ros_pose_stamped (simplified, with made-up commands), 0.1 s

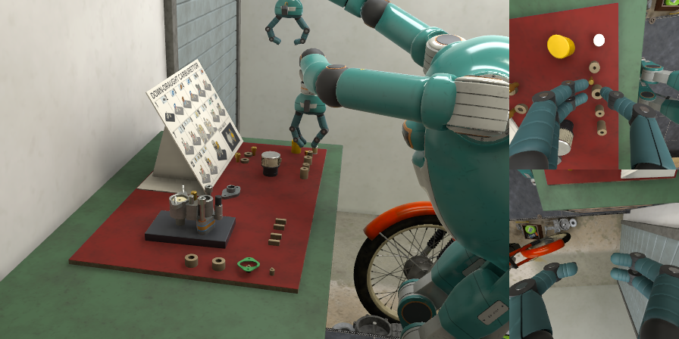R 540 -526 297, 1 0 -100, 100 1 1, 42, tips 0 -30 129, 12 29 130, -12 29 130. L 429 -239 72, -1 0 -100, -99 17 1, 17, tips 0 18 146, 12 -16 146, -12 -17 147. Base. Camera 304 1259 610, 17 -91 -39, -98 -19 2
right_pose: {position: {x: 0.5402, y: -0.5257, z: 0.2973}, orientation: {x: 0.704, y: 0.710, z: 0.002, w: 0.003}}
right_gripper: {position: 0.0424}
right_thumb: {thumb_x: 0.0000, thumb_y: -0.0304, thumb_z: 0.1290}
right_index: {index_x: 0.0115, index_y: 0.0290, index_z: 0.1303}
right_middle: {middle_x: -0.0115, middle_y: 0.0294, middle_z: 0.1304}
left_pose: {position: {x: 0.4286, y: -0.2387, z: 0.0717}, orientation: {x: 0.645, y: -0.764, z: -0.001, w: 0.003}}
left_gripper: {position: 0.0171}
left_thumb: {thumb_x: 0.0000, thumb_y: 0.0177, thumb_z: 0.1458}
left_index: {index_x: 0.0115, index_y: -0.0162, index_z: 0.1462}
left_middle: {middle_x: -0.0115, middle_y: -0.0168, middle_z: 0.1469}
base: {forward: 0.0000, left: 0.0000, turn_left: 0.000}

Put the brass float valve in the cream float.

right_pose: {position: {x: 0.5399, y: -0.5260, z: 0.2974}, orientation: {x: 0.704, y: 0.710, z: 0.002, w: 0.003}}
right_gripper: {position: 0.0420}
right_thumb: {thumb_x: 0.0000, thumb_y: -0.0300, thumb_z: 0.1290}
right_index: {index_x: 0.0115, index_y: 0.0289, index_z: 0.1304}
right_middle: {middle_x: -0.0115, middle_y: 0.0291, middle_z: 0.1303}
left_pose: {position: {x: 0.4286, y: -0.2389, z: 0.0649}, orientation: {x: 0.646, y: -0.764, z: 0.000, w: 0.003}}
left_gripper: {position: 0.0170}
left_thumb: {thumb_x: 0.0000, thumb_y: 0.0179, thumb_z: 0.1459}
left_index: {index_x: 0.0115, index_y: -0.0165, index_z: 0.1463}
left_middle: {middle_x: -0.0115, middle_y: -0.0167, middle_z: 0.1465}
